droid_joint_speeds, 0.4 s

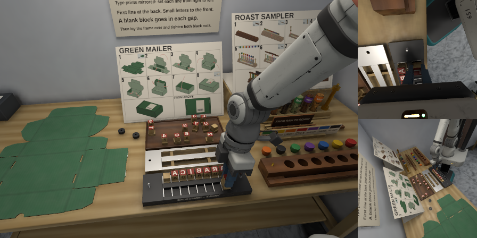R joints 11 11 138 12 35 -78, 380 -34 54, -4 14 -99, -83 54 11, 18. Torso joints 419. Base. Camera 226 261 521, 60 -49 -63, -64 -77 -1

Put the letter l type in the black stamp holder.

[-0.01, 0.02, 0.01, -0.05, -0.06, 0.04, 1.00, 0.000, 0.000, 0.000, 0.000]
